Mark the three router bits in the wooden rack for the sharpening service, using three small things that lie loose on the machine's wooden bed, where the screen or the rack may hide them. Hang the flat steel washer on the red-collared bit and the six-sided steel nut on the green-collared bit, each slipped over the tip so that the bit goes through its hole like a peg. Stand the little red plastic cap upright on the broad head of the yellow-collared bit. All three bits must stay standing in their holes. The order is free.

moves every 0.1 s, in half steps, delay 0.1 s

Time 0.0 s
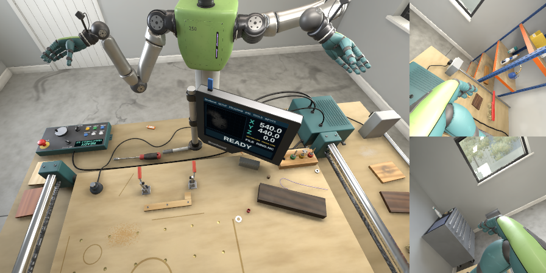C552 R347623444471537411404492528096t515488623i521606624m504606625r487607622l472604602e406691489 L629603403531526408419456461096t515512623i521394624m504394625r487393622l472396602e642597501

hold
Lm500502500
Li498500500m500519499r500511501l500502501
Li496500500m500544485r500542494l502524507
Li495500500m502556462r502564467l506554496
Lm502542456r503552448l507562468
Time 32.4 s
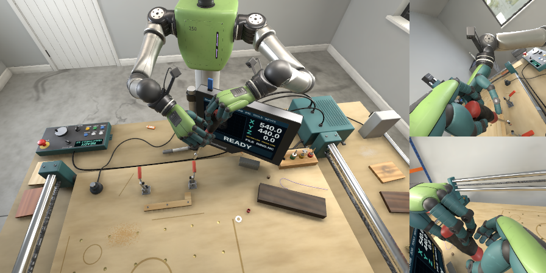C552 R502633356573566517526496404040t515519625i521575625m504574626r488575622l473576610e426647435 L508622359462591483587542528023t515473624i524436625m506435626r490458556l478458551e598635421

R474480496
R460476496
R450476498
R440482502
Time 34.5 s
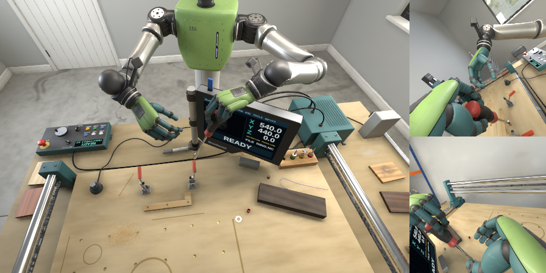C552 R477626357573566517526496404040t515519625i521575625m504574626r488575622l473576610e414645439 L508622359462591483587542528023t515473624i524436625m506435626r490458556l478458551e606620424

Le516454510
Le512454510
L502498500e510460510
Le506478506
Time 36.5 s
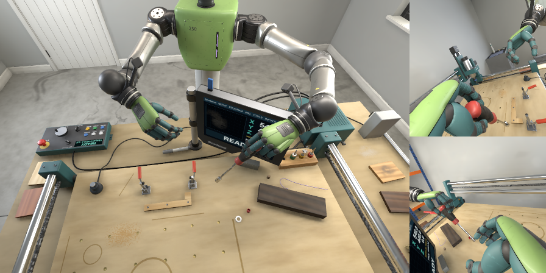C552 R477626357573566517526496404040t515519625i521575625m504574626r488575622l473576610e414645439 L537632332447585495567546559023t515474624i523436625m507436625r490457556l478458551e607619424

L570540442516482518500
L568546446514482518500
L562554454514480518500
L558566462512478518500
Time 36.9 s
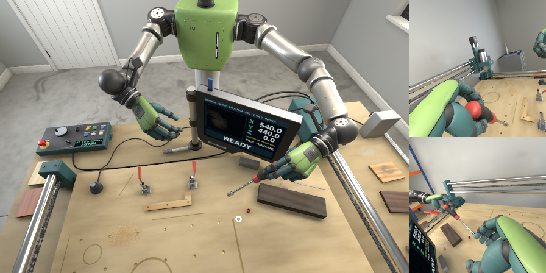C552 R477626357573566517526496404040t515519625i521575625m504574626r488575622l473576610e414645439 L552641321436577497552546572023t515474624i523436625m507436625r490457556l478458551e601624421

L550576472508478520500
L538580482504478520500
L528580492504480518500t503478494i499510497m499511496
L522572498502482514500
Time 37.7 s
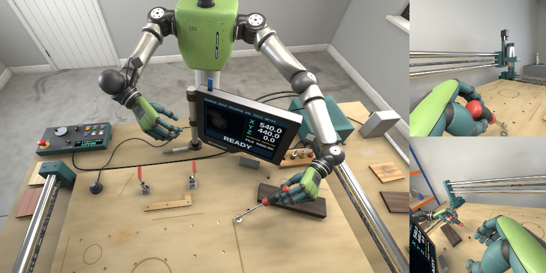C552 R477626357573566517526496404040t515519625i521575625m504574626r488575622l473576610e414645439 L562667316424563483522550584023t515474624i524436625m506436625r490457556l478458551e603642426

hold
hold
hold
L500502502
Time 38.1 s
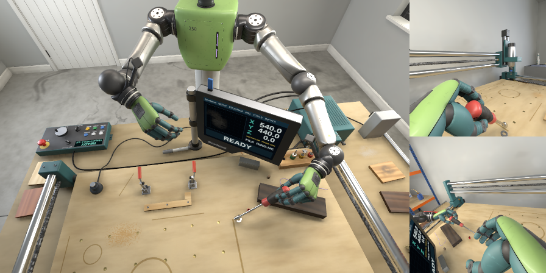C552 R477626357573566517526496404040t515519625i521575625m504574626r488575622l473576610e414645439 L562667316424563483522550584023t515474624i524436625m506436625r490457556l478458551e603642426

L504502506498500500500
L510504510494500500500
L514506514492500498500
L512508514492500498500
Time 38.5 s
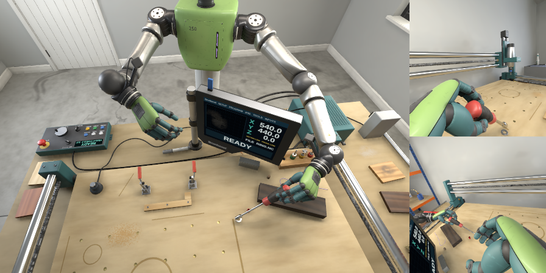C552 R477626357573566517526496404040t515519625i521575625m504574626r488575622l473576610e414645439 L564668318425563481523552582023t515474624i524436625m506436625r490457556l478458551e606643428

L510506514494502498500
L510504512494502500500
L506504508
L498506500
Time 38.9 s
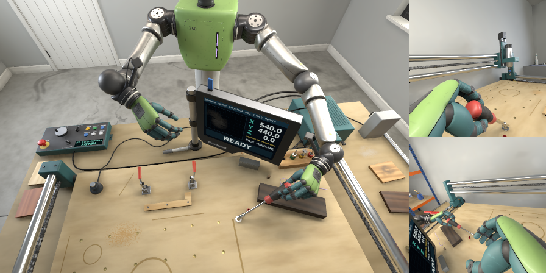C552 R477626357573566517526496404040t515519625i521575625m504574626r488575622l473576610e414645439 L566670320425563479524556580023t515474624i524436625m506436625r490457556l478458551e609645431

L492508494500500500500
L490508492
L494508494
L500510496
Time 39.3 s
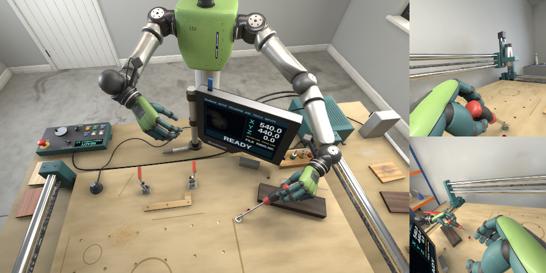C552 R477626357573566517526496404040t515519625i521575625m504574626r488575622l473576610e414645439 L564671319425563479524555580023t515474624i524436625m506436625r490457556l478458551e606645429

L502510498
L502508500
L500504500
hold
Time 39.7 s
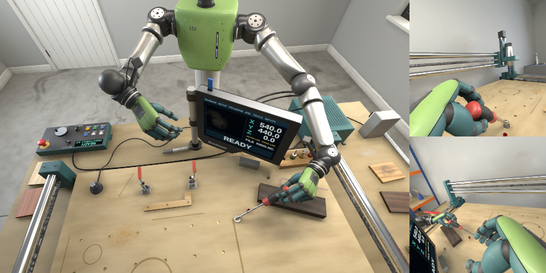C552 R477626357573566517526496404040t515519625i521575625m504574626r488575622l473576610e414645439 L565673319425563479524556580023t515474624i524436625m506436625r490457556l478458551e605646429

hold
hold
hold
hold
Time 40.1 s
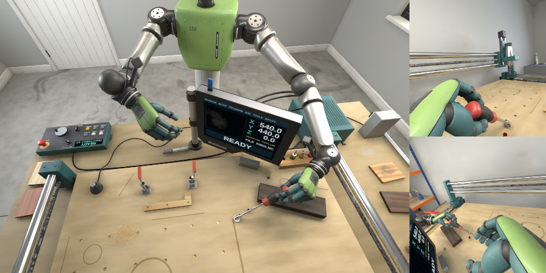C552 R477626357573566517526496404040t515519625i521575625m504574626r488575622l473576610e414645439 L565673319425563479524556580023t515474624i524436625m506436625r490457556l478458551e605646429

L502500500
L506498498
L510498496
L512498496500498498500
L518496494
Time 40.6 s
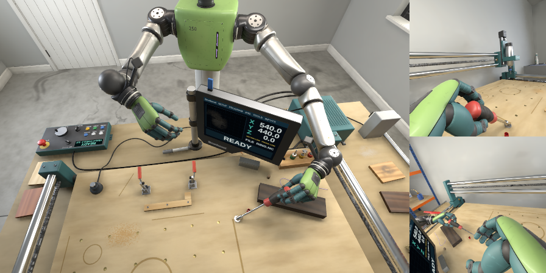C552 R477626357573566517526496404040t515519625i521575625m504574626r488575622l473576610e414645439 L566673318425563478524555580023t515474624i524436625m506436625r490457556l478458551e605646428

L526496494498496496500
L530496492498494496500
L534494492498494496500
L536494494498494494500
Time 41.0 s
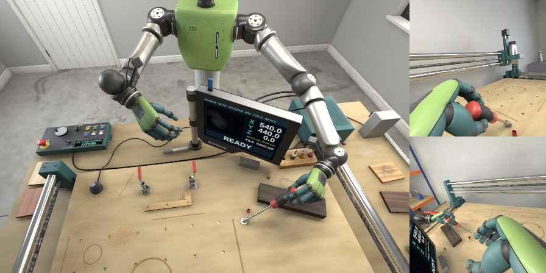C552 R477626357573566517526496404040t515519625i521575625m504574626r488575622l473576610e414645439 L573672316428565475522556580023t515474624i524436625m506436625r490457556l478458551e605644428

L540494496498492494500
L542494498498492494500
L542494498498492494500i498511496
L542494500498492494500
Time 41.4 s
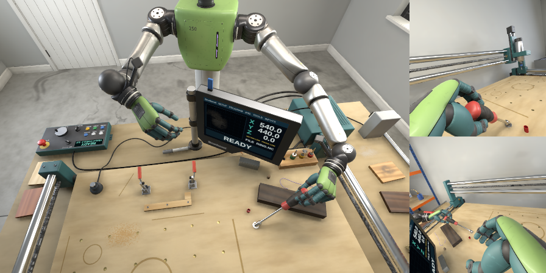C552 R477626357573566517526496404040t515519625i521575625m504574626r488575622l473576610e414645439 L582671315433568470521556580023t515474624i524436625m506436625r490457556l478458551e608642429

L542494502498492496500
L540496504498494496500
L540496504498494496500
L540496504496492496500
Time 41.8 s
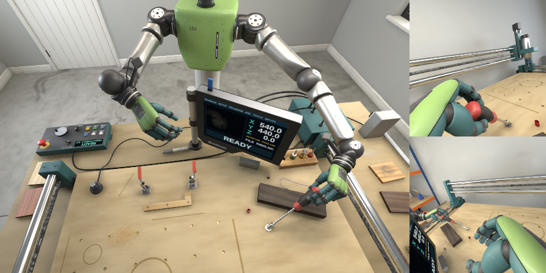C552 R477626357573566517526496404040t515519625i521575625m504574626r488575622l473576610e414645439 L591670316437570466518556581023t515474624i523436625m506436625r490457556l478458551e611641431

L544496506496492494500
L544498506498494494500
L540498504498494496500
L540498504496492496500
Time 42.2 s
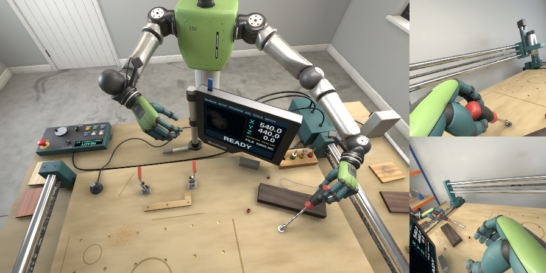C552 R477626357573566517526496404040t515519625i521575625m504574626r488575622l473576610e414645439 L600670317441571461516557580023t515474624i523436625m506436625r490457556l478458551e614640434

L544498504496492496500
L542498504498494496500
L542498504498494496500
L542498506496492496500
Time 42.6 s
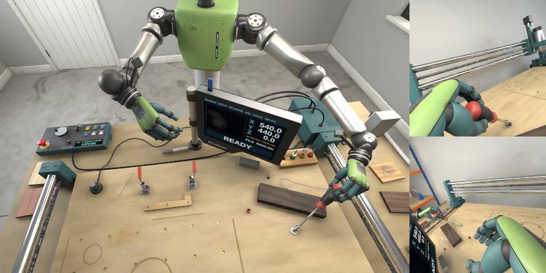C552 R477626357573566517526496404040t515519625i521575625m504574626r488575622l473576610e414645439 L609669318446572457514559580023t515474624i523436625m506436625r490457556l478458551e616640435

L542498506496492496500
L542500506496494496500
L542500506496494496500
L542500508494494496500
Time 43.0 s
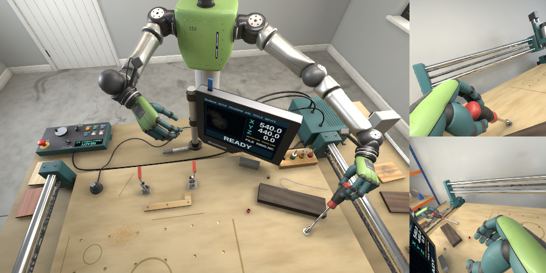C552 R477626357573566517526496404040t515519625i521575625m504574626r488575622l473576610e414645439 L619669319451572452511560579023t515474624i523436625m506436625r490457556l478458551e617639437

L540500510494494496500
L540500510496494496500
L542500512496494498500
L540500514496494498500
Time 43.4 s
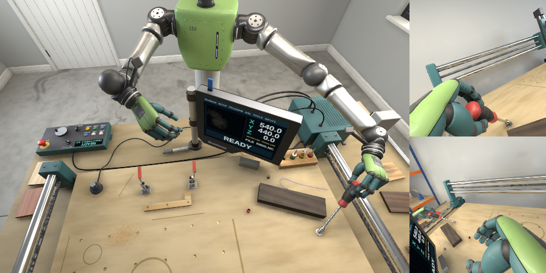C552 R477626357573566517526496404040t515519625i521575625m504574626r488575622l473576610e414645439 L628669321455572447510563577023t515474624i523436625m506436625r490457556l478458551e619640438

L538500516498494498500
L536500518498496498500
L536500520498498498500
L532500524
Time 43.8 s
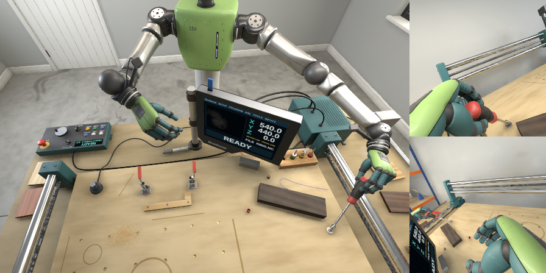C552 R477626357573566517526496404040t515519625i521575625m504574626r488575622l473576610e414645439 L636669325457572445508564576023t515474624i523436625m506436625r490457556l478458551e621639441

L530498526
L528498530
L524500532
L520500536502500500500
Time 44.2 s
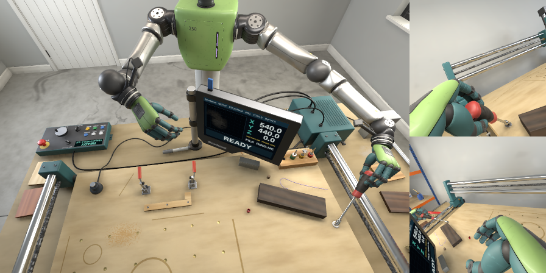C552 R477626357573566517526496404040t515519625i521575625m504574626r488575622l473576610e414645439 L642669331458572444508564576023t515474624i523436625m506436625r490457556l478458551e626639446

L518500538
L514500540502500502500
L512500542
L508500544
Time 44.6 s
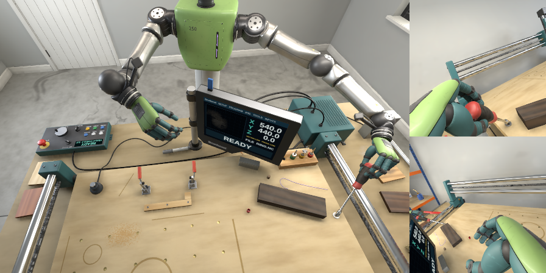C552 R477626357573566517526496404040t515519625i521575625m504574626r488575622l473576610e414645439 L645669340457572445508563577023t515474624i523436625m506436625r490457556l478458551e632638457

L506500544
L504498544
L502498542
L500500538500502502500
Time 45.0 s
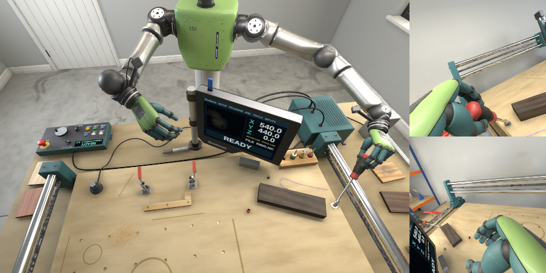C552 R477626357573566517526496404040t515519625i521575625m504574626r488575622l473576610e414645439 L646669349458572445508563577023t515474624i523436625m506436625r490457556l478458551e638634468

L500500530
L500500522
L498498514
L492494506
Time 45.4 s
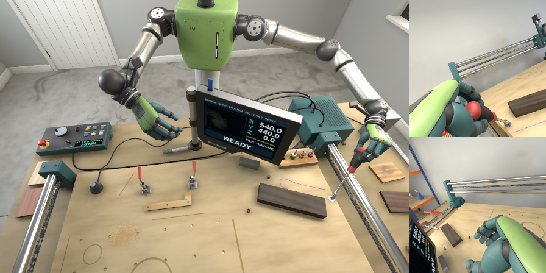C552 R477626357573566517526496404040t515519625i521575625m504574626r488575622l473576610e414645439 L646669354457572446508563577023t515474624i523436625m506436625r490457556l478458551e640630472

L486490502
L488488502
L496486500
L500482500
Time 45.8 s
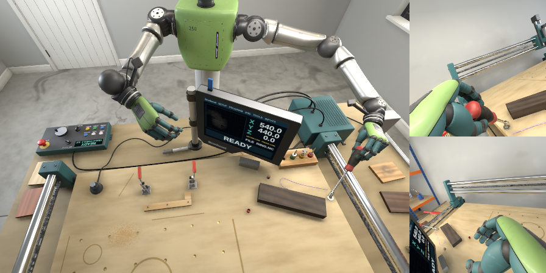C552 R477626357573566517526496404040t515519625i521575625m504574626r488575622l473576610e414645439 L644667354457572446508563577023t515474624i523436625m506436625r490457556l478458551e641627473

L500482500
L500488500
hold
hold
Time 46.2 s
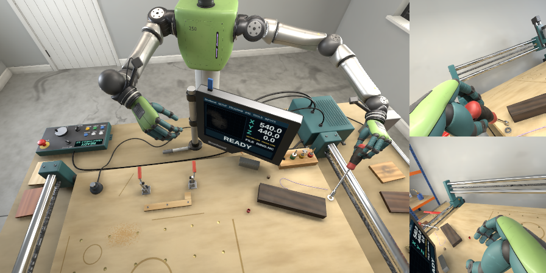C552 R477626357573566517526496404040t515519625i521575625m504574626r488575622l473576610e414645439 L644664354457572446508563577023t515474624i523436625m506436625r490457556l478458551e641626474

L500496500
L498490500
L492480500500502500500
L482470498500506500500
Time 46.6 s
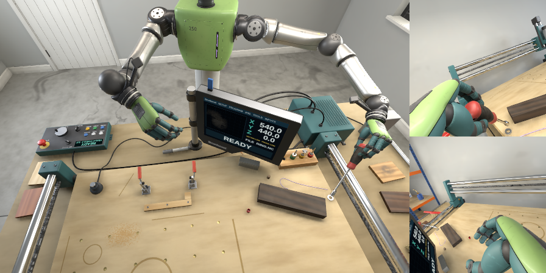C552 R477626357573566517526496404040t515519625i521575625m504574626r488575622l473576610e414645439 L643662354456572446509563577023t515474624i523436625m506436625r490457556l478458551e642625474

L468462492500510502500
L454458486500514502500
L438464480500516502500
L430472476498516502500
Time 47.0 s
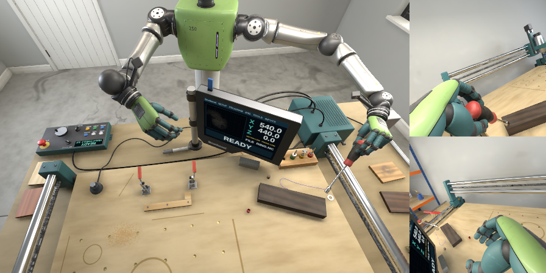C552 R477626357573566517526496404040t515519625i521575625m504574626r488575622l473576610e414645439 L633654352451572451516563576023t515474624i523436625m506436625r490457556l478458551e641626472

L424484474498516502500
L424492472500516502500
L432498474500514500500
L444500480498510500500
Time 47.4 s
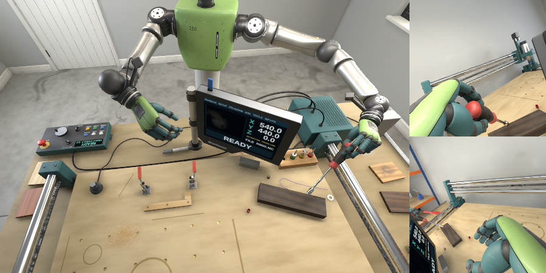C552 R477626357573566517526496404040t515519625i521575625m504574626r488575622l473576610e414645439 L617652346445571457524563574023t515474624i523436625m506436625r490457556l478458551e638631466

L464500488498506502500t502477493i499510497m500510496
L478500492500504502500
L492500496
hold
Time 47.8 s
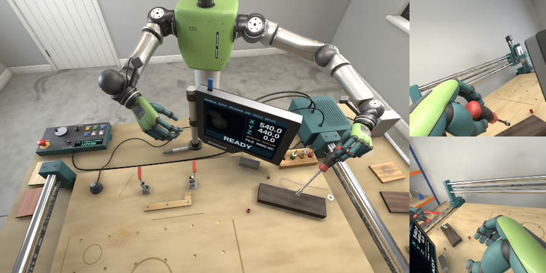C552 R477626357573566517526496404040t515519625i521575625m504574626r488575622l473576610e414645439 L611652344443571458526563573023t515474624i524436625m507436625r490457556l478458551e637633463

L500500500
hold
L498500500
L492500498500502500500
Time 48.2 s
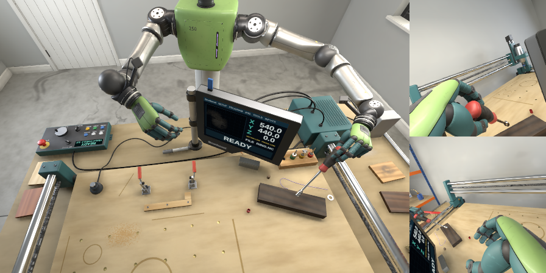C552 R477626357573566517526496404040t515519625i521575625m504574626r488575622l473576610e414645439 L611652344443571458526564573023t515474624i524436625m507436625r490457556l478458551e637633463

L484502494498504500500
L470504488498506500500
L458504484498508500500
L440508478500510500500
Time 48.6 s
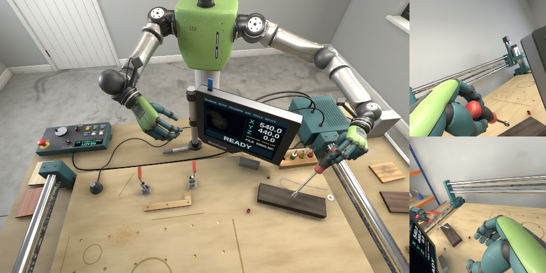C552 R477626357573566517526496404040t515519625i521575625m504574626r488575622l473576610e414645439 L605653342442571460529564571023t515474624i524436625m507436625r490457556l478458551e635635460

L426512472500512500500
L418516466500514500500
L418516466500514500500
L418518466500514500500
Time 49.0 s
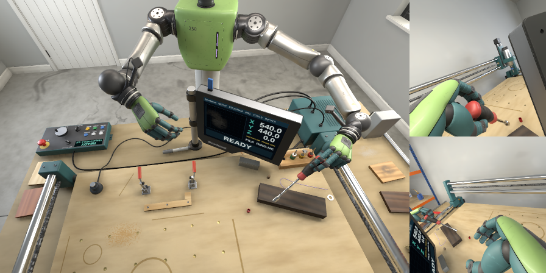C552 R477626357573566517526496404040t515519625i521575625m504574626r488575622l473576610e414645439 L588656335438571466536564568023t515474624i524436625m507436625r490457556l478458551e628640449

L420518466502514500500
L434516472502510498500
L450512478500508498500
L468508486500506500500
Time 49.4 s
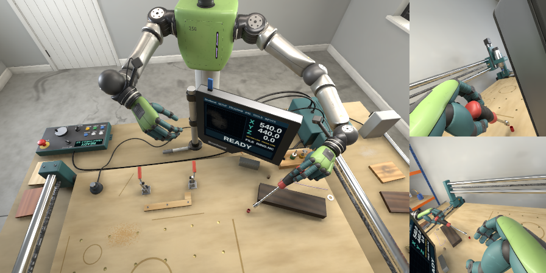C552 R477626357573566517526496404040t515519625i521575625m504574626r488575622l473576610e414645439 L573660329436572473543563565023t515474624i524436625m507436625r490457556l478458551e619642439

L480506490
L490502496t503477493
L496500500500500500500
hold
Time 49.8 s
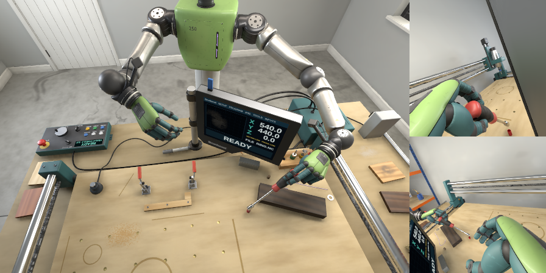C552 R477626357573566517526496404040t515519625i521575625m504574626r488575622l473576610e414645439 L570661328436572474544562565023t515474624i524436625m507436625r490457556l478458551e617643438

hold
L502500498
L500502498
L500504498
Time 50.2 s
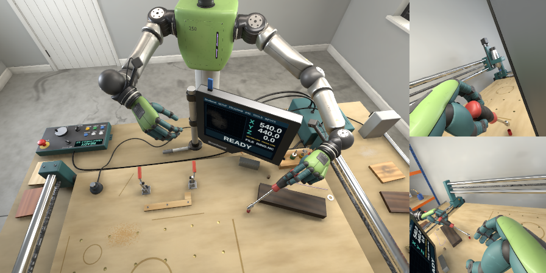C552 R477626357573566517526496404040t515519625i521575625m504574626r488575622l473576610e414645439 L571661328436572474544562565023t515474624i524436625m507436625r490457556l478458551e617643437

L500506498
L500504498
L500504498
L500506498
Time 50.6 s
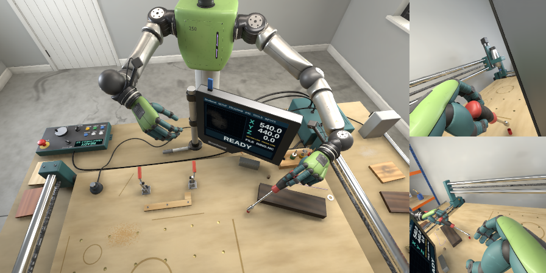C552 R477626357573566517526496404040t515519625i521575625m504574626r488575622l473576610e414645439 L570662327436572474544562565023t515474624i524436625m507436625r490457556l478458551e616643437

L500510500
L500510500
L500506500
hold
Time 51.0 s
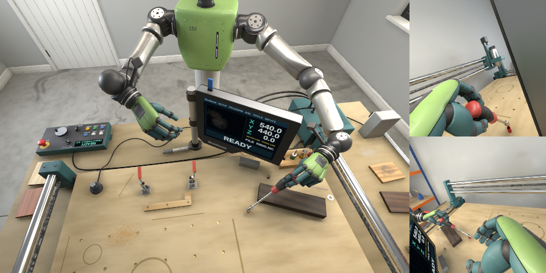C552 R477626357573566517526496404040t515519625i521575625m504574626r488575622l473576610e414645439 L570664327436572474544562565023t515474624i524436625m507436625r490457556l478458551e615644437

hold
L504502500
L506506500
L508506498
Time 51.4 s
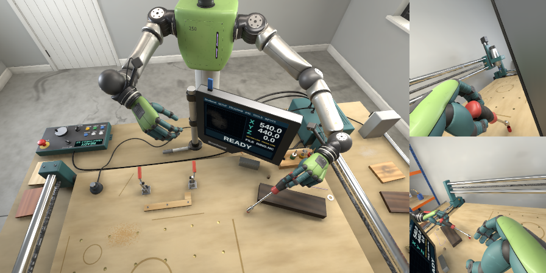C552 R477626357573566517526496404040t515519625i521575625m504574626r488575622l473576610e414645439 L571665327436572474544562565023t515474624i524436625m507436625r490457556l478458551e615644437

L506504498
L504502498
hold
hold
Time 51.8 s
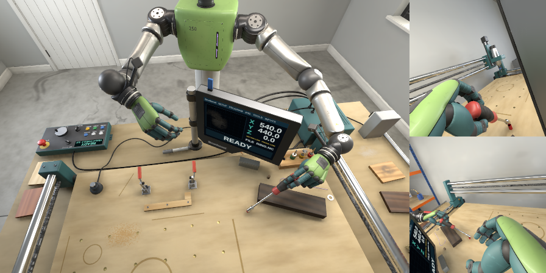C552 R477626357573566517526496404040t515519625i521575625m504574626r488575622l473576610e414645439 L572666327436572474543562565023t515474624i524436625m507436625r490457556l478458551e615645436

L494496502
L490492504
L494492502
L498492500
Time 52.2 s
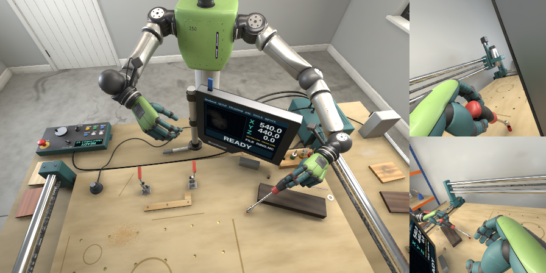C552 R477626357573566517526496404040t515519625i521575625m504574626r488575622l473576610e414645439 L571664327436572474543562565023t515474624i524436625m507436625r490457556l478458551e615644437

L496494502
L494498504t504477493
L496504504
L500506500
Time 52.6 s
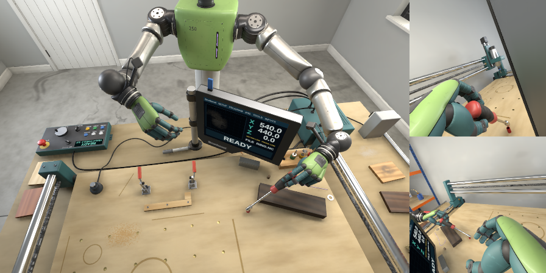C552 R477626357573566517526496404040t515519625i521575625m504574626r488575622l473576610e414645439 L570664328436572474544562565023t516474624i524436625m507436625r490457556l478458551e616644437

L506506498500500500500
L508506498
L506504498
hold
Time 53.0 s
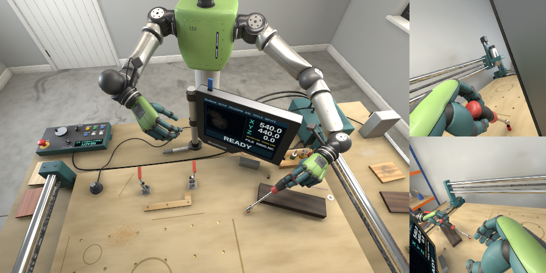C552 R477626357573566517526496404040t515519625i521575625m504574626r488575622l473576610e414645439 L571666327436572474544562565023t517474624i524436625m507436625r490457556l478458551e615645437

L500500500
hold
Lt501484495i498507498m499507497
hold
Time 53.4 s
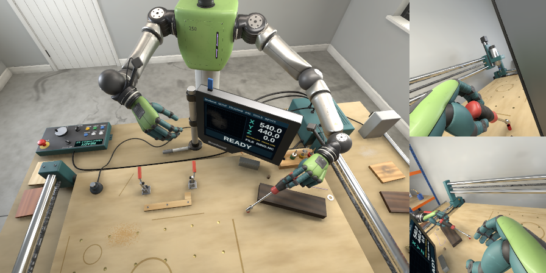C552 R477626357573566517526496404040t515519625i521575625m504574626r488575622l473576610e414645439 L571666327436572474544562565023t517474624i524436625m507436625r490457556l478458551e615645437

L502500500
L504500500
L506500500500498500500
L510500502
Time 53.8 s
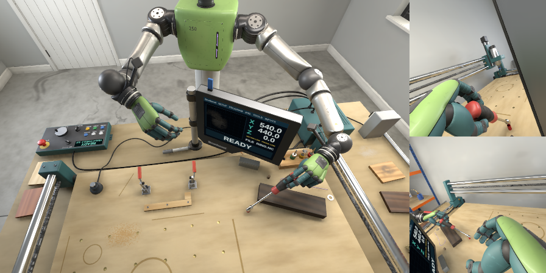C552 R477626357573566517526496404040t515519625i521575625m504574626r488575622l473576610e414645439 L572666327436572473543562565023t517474624i523436625m506436625r490457556l478458551e615645437

L516502502500496498500
L522502500500496498500
L526502500500494500500t500484496m500507498
L528502500500494500500
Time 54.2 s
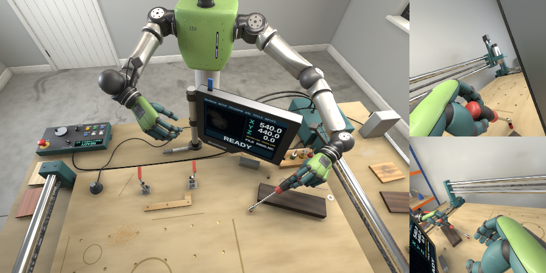C552 R477626357573566517526496404040t515519625i521575625m504574626r488575622l473576610e414645439 L576666327437572471541562566024t516474624i523436625m506436625r490457556l478458551e617644438

L528502500500494500500
L530502498500494500500
L532502498500494500500
L530502500500494500500
